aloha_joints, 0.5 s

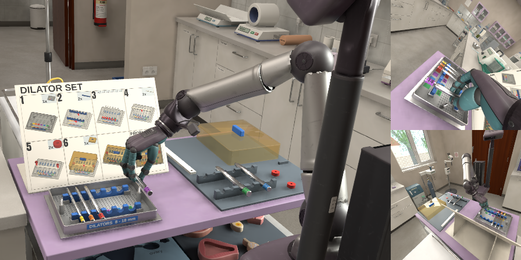R joints 5 24 33 99 41 47 -91, 450 299 88, 0 16 -99, 2 99 16, 8, tips 15 34 125, 24 57 126, 7 58 125, -10 42 56, -22 42 51. Torso joints 609. Base. Camera -605 758 679, 80 -47 -36, -48 -87 8
[0.092, 0.423, 0.574, 1.729, 0.718, 0.816, -1.589, 0.09, 0.015, 0.034, 0.125, 0.024, 0.057, 0.126, 0.007, 0.058, 0.125, -0.010, 0.042, 0.056, -0.022, 0.042, 0.051, 0.609, 0.000, 0.000, 0.000]

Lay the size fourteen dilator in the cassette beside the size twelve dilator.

[-0.083, 0.561, 0.590, 1.626, 0.690, 0.650, -1.493, 0.00, 0.017, 0.056, 0.116, 0.022, 0.046, 0.122, 0.006, 0.048, 0.121, -0.010, 0.042, 0.056, -0.021, 0.041, 0.052, 0.609, 0.000, 0.000, 0.000]
